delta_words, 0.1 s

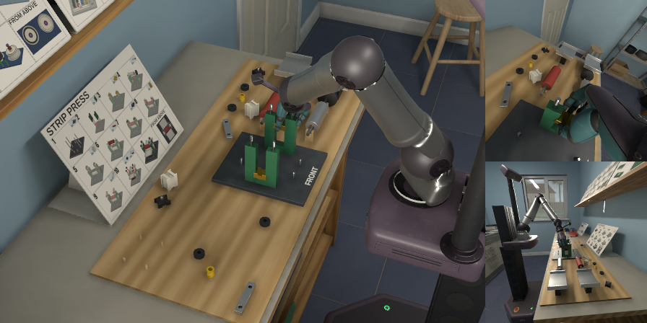R 102 1118 1436, -25 96 10, 39 1 92, 23, tips 14 28 124, 22 65 125, 4 66 125, -13 61 122, -28 62 109. Base. Camera 1237, 0 66 75, 100 0 0

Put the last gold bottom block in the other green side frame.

R right 1 down 14 near 1 tipaway 7 tipleft 14 close 15t502512497i499492498m500497499r500497499l500500500 B500500500
